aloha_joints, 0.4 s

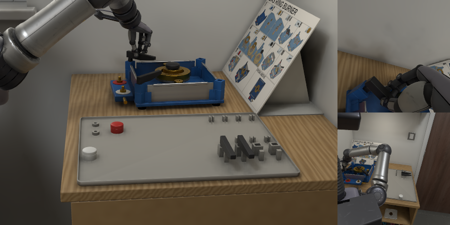R joints 136 28 49 101 -83 -43 54, 550 -20 105, 2 2 -100, 96 27 3, 7, tips 13 28 105, 20 47 106, 6 48 105, -9 37 46. Torso joints 669. Base. Camera -393 -1390 549, 57 74 -36, 79 -61 2
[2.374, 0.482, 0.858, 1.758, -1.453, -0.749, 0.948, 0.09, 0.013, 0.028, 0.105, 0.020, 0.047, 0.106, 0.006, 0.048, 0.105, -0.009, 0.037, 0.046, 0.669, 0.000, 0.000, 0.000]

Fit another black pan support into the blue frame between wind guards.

[2.366, 0.477, 0.839, 1.773, -1.483, -0.724, 0.978, 0.00, 0.016, 0.045, 0.099, 0.017, 0.035, 0.101, 0.005, 0.042, 0.102, -0.009, 0.037, 0.046, 0.669, 0.000, 0.000, 0.000]
